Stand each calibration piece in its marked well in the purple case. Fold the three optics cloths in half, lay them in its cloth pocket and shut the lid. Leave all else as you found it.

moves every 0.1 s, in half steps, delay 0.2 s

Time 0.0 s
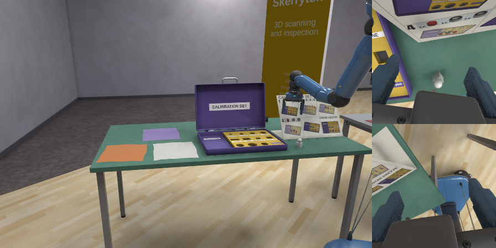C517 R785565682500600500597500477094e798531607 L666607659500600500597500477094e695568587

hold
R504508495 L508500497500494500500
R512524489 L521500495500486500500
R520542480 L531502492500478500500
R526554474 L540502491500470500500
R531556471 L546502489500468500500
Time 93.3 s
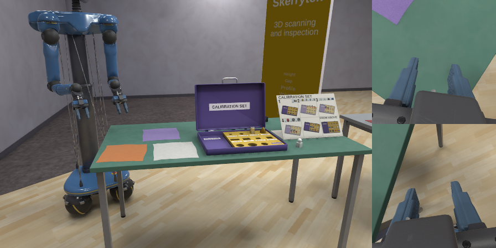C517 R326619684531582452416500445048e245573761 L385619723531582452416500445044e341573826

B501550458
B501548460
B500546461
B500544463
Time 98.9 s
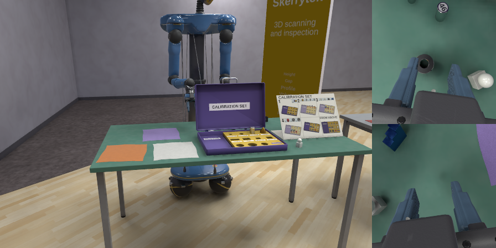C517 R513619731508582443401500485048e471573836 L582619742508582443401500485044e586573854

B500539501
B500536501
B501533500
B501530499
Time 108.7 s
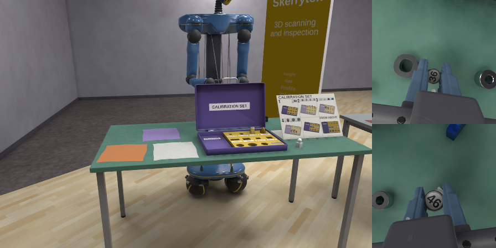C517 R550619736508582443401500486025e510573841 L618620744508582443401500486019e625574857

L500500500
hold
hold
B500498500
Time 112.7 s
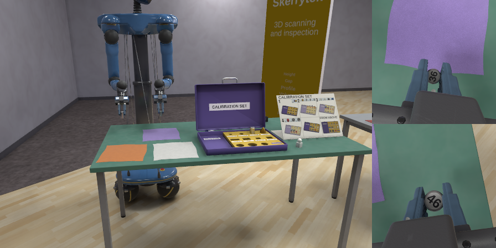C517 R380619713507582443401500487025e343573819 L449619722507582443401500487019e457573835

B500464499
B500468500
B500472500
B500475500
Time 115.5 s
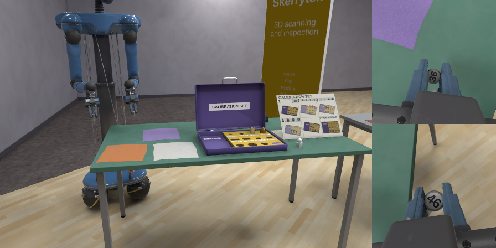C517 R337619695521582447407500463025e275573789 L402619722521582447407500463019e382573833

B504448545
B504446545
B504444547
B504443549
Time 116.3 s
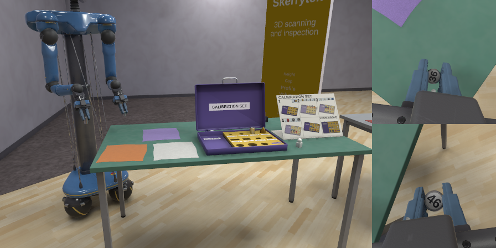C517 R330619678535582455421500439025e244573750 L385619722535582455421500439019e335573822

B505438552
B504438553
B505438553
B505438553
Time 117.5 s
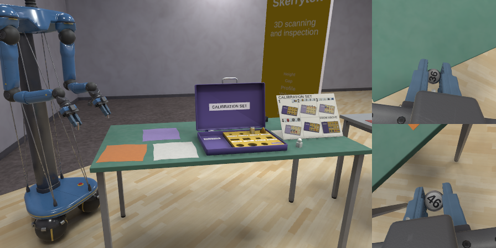C517 R330619646552582477459500409025e220573669 L358619710552582477459500409019e266573776

B504444547
B504446546
B503448545
B503449543
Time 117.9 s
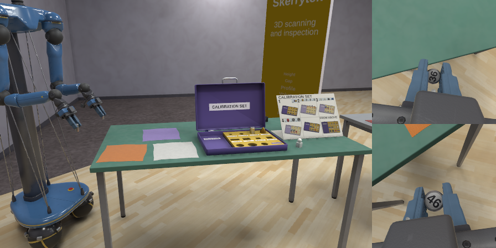C517 R334619636556582486475500403025e222573637 L351619704556582486475500403019e247573750

B503451541
B503454539
B503456537
B503458536
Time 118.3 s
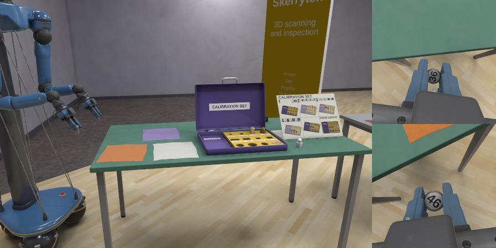C517 R337619629557582492487500401025e226573620 L346619698557582493487500401019e239573735

B502461534
B502464531
B502466528
B502469526
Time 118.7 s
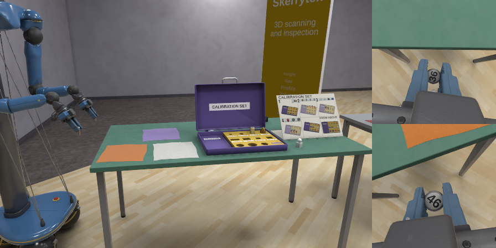C517 R342619623557582499498500400025e231573601 L342619693557582499498500400019e232573717

B501472524
B501475522
B501478519
B501481516
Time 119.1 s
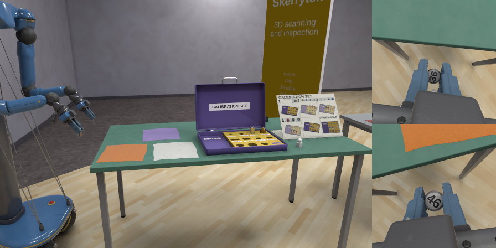C517 R345619618557582504506500400025e237573588 L340619688557582504506500400019e228573703

B500484513
B500487511
B501490508
B501494505
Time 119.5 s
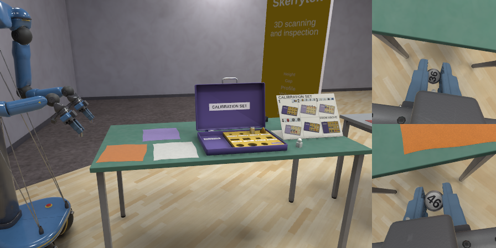C517 R348619616557582506511500401025e241573580 L339619685557582507511500401019e226573695

hold
B499499502
B500496503
B500493505
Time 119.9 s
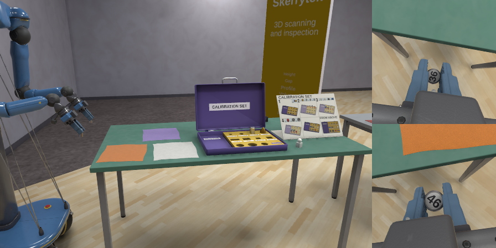C517 R349620615557582508513500401025e243573577 L338619684557582508513500401019e226573692

B500490508
L499498496500500500500 B499487511
L500498497 B500484514
B500481517
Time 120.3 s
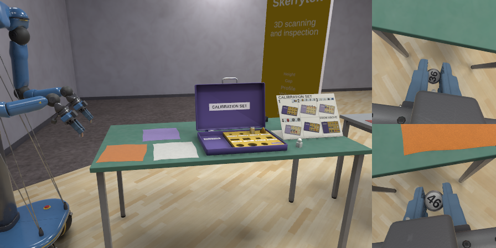C517 R349619615557582508515500401025e244573575 L338619684557582508515500401019e225573689

B500478519
B500475521
B500472524
B500469526
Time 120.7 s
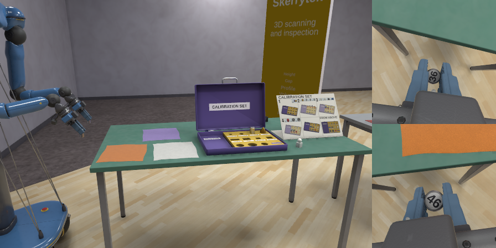C517 R351619613556582511520500402025e248573567 L336619681556582511520500402019e224573680

B500467528
B500464531
B500462533
B500459535
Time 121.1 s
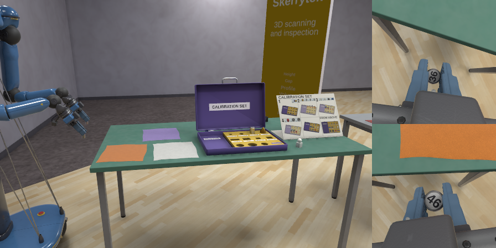C517 R354619609555582516528500404025e255573556 L334619676555582516527500404019e222573667

B501457537
B501454539
B501453540
B500451542
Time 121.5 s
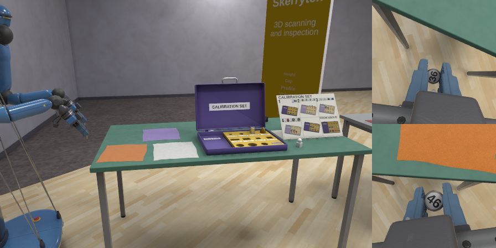C517 R359619605553582521538500407025e267573541 L332619670553582521538500407019e222573648

B501449544
B501447546
B501446546
B501444547
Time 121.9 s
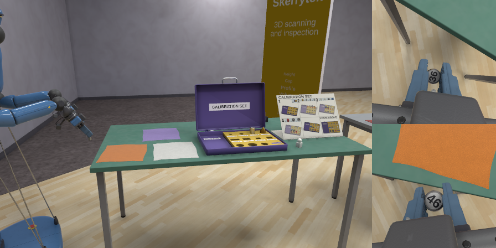C517 R366619601550582528550500413025e283573526 L330619661550582528549500413019e224573625

B501443549
B501442550
B502441550
B502440551
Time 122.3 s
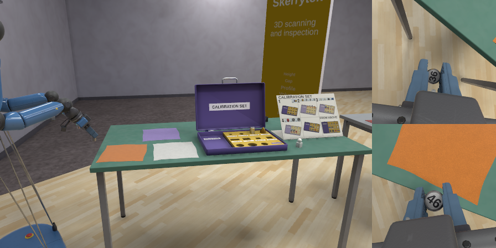C517 R374619598545582535562500422025e303573511 L330619652545582535562500421019e230573600

B501440552
B501440552
B502439552
B502439552
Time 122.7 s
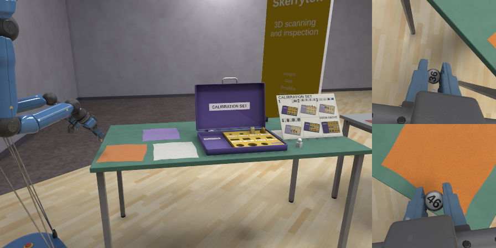C517 R383619595539582542574500432025e326573498 L331619642539582542573500432019e240573575

B501440552
B501439552
B502439552
B502440551
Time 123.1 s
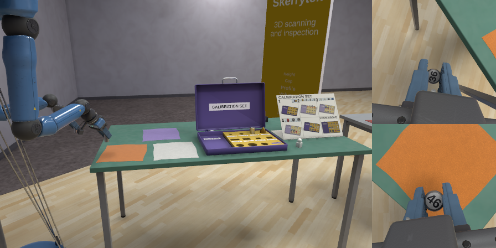C517 R393619594532582548584500445025e353573489 L334619632532582548584500445019e255573551

B501441551
B501442550
B501443549
B501444548
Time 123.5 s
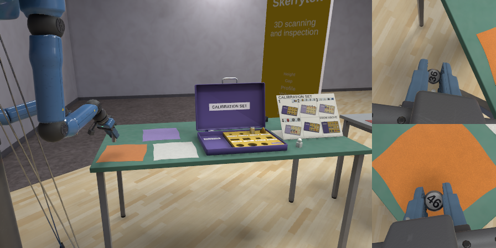C517 R402619595523582552591500459025e380573485 L338619622523582552591500459019e273573530

B501446547
B501447545
B501448544
B501450543
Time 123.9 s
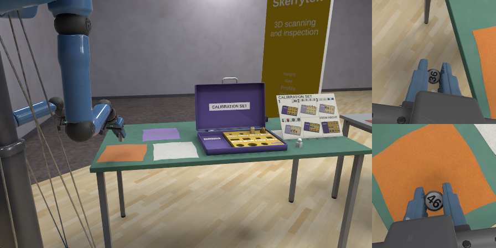C517 R411619597515582555596500474025e405573485 L343619614515582555596500473019e293573514

B501452541
B500454539
B500456538
B501459536
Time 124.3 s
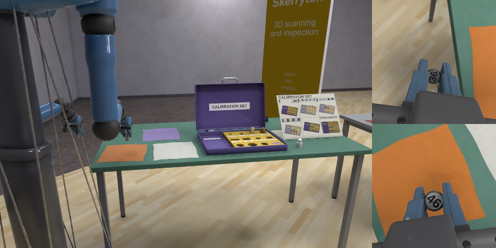C517 R419619600508582557599500487025e428573488 L349619608508582557599500486019e313573502

B501461534
B500463531
B500465529
B500469527
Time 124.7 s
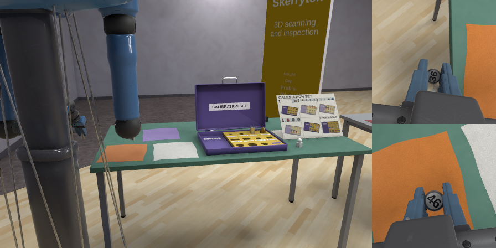C517 R424619603501582557600500498025e446573493 L355619603501582557600500498019e330573493

B500472525
B500474522
B500476520
B500480518
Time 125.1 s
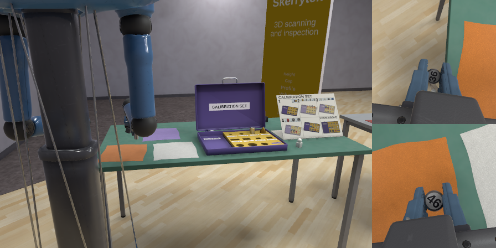C517 R429619606496582557600500506025e459573498 L359619600496582557600500506019e344573489

B500483515
B499486512
B499489509
B500492506
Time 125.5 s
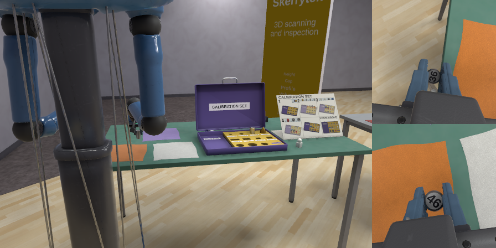C517 R431619608493582557599500512025e468573502 L362619599493582557599500512019e353573486

B500495504
hold
B500498500
B501494500
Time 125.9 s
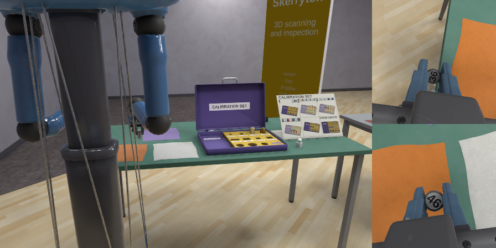C517 R432619608492582557599500514025e472573503 L363619598492582557599500514019e357573485

B501489500
B501484500
B501480500
B502476500
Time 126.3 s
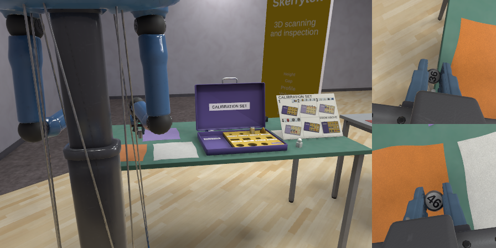C517 R434619609492582557599499514025e474573504 L365619598492582557599499514019e360573486

B502473500
B502469500
B502465500
B503461500
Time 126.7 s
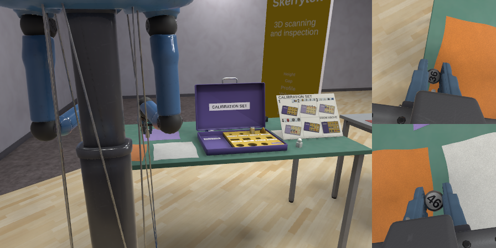C517 R445619611492582557599500514025e484573506 L376619601492582557599500514019e370573488

B503457500
B503455500
B503452500
B503449500
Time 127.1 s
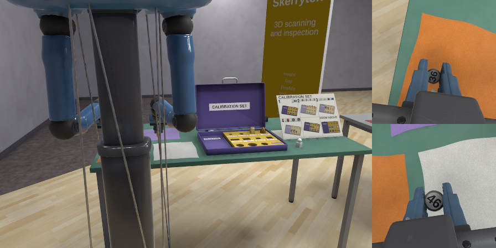C517 R461619615492582557599500514025e501573510 L392619604492582557599500514019e387573492

B503446500
B504444500
B504442500
B504441500
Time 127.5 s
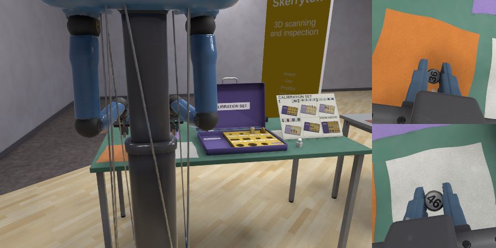C517 R483619620492582557599500514025e523573515 L414619609492582557599500514019e409573497

B504439500
B504438500
B504438500
B504437500
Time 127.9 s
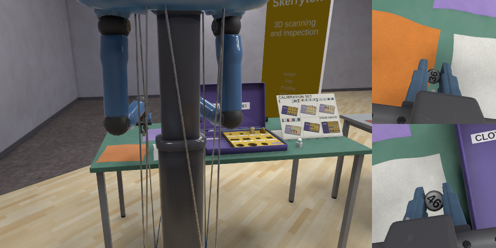C517 R510619626492582557599500514025e549573521 L441619615492582557599500514019e435573503

B504437500
B504437500
B505437499
B505438500
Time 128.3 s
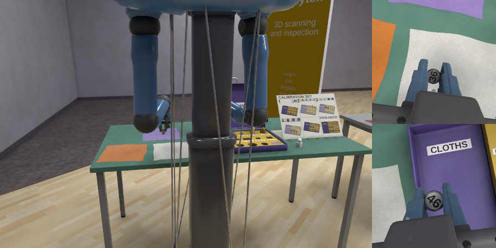C517 R537619632492582557599500514025e577573527 L468619621492582557599500514019e462573509

B504439500
B504440500
B504442500
B504444500
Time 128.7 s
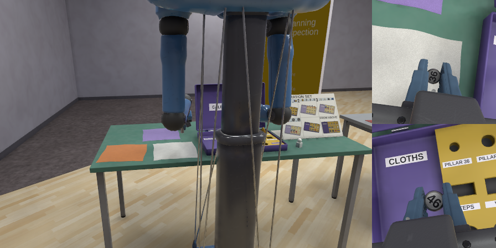C517 R565620638492582557599500514025e604573533 L496619628492582557599500514019e489573515

B503446500
B503449500
B503451500
B503454500
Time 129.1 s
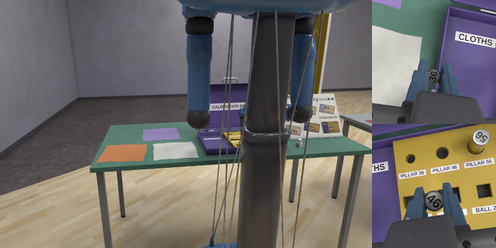C517 R589619644492582557599500514025e629573538 L520619633492582557599500514019e514573520

B503457500
B503460500
B503464500
B502468500
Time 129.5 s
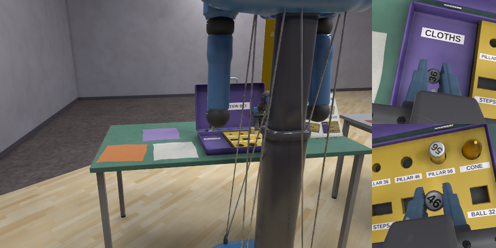C517 R610619648492582557599500514025e649573543 L541619638492582557599500514019e535573525

B502472500
B502475500
B501479500
B501484500
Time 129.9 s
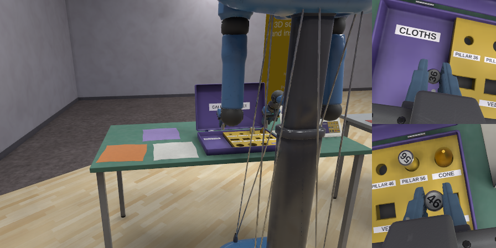C517 R624620652492582557599500514025e663573546 L555619641492582557599500514019e549573528

B501488500
B500492500
hold
hold
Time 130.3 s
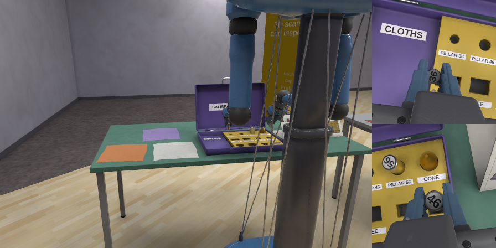C517 R632619653492582557599500514025e671573548 L563619643492582557599500514019e556573530

hold
hold
hold
hold
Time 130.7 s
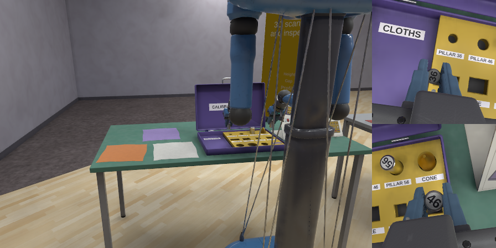C517 R632619653492582557599500514025e672573548 L563619642492582557599500514019e557573530

L506504515
L510510532
L515516546
L517520554
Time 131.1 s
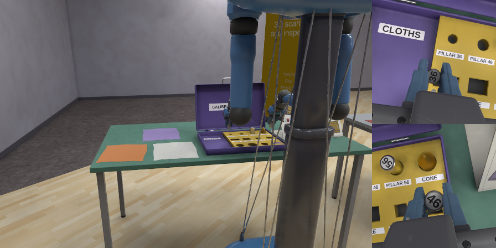C517 R632619653492582557599500514025e672573548 L564620644492582557599500514019e557574531

L519520558
L521522557
L517528552
L514532544
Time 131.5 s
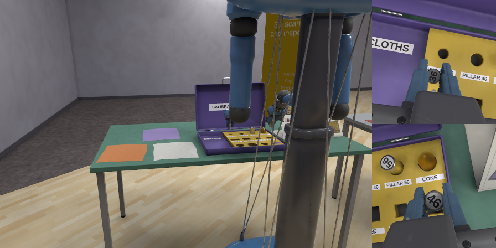C517 R632619653492582557599500514025e672573548 L567624655492582557599500514019e559574543

L509530530
L504524517500502500500
L501512504
L500502500
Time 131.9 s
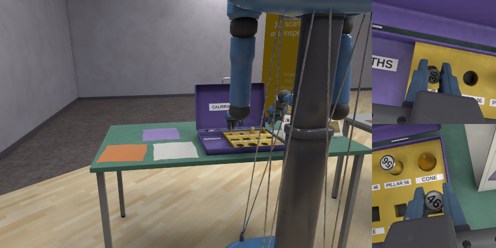C517 R632619653492582557599500514025e672573548 L571631665492582557599500514019e561574554

hold
hold
hold
L499502498
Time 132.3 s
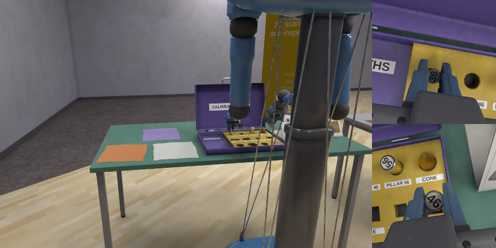C517 R632619653492582557599500514025e672573548 L571633666492582557599500513019e561574555

L499506498
L499508498
L500508500
L500508500
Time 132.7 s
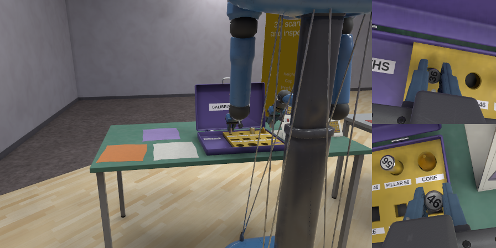C517 R632619653492582557599500514025e672573548 L571634666492582557599500513019e561574555

L500508500
L500508500
L499506498
L499508498
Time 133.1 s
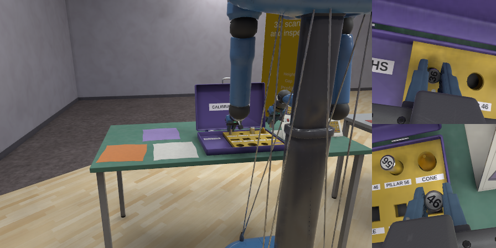C517 R632619653492582557599500514025e672573548 L571636666492582557599500513019e561574555

L500508497
L502508499
L502508499
L500508497
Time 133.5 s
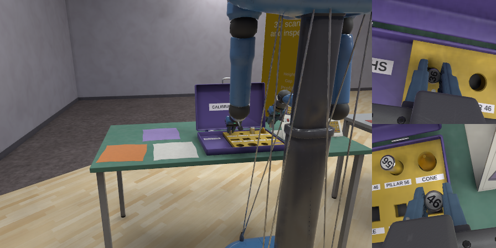C517 R632619653492582557599500514025e672573548 L570638666492582557599500513019e561574556

L499508498
L499508498
L502506499
L502506499500498500500
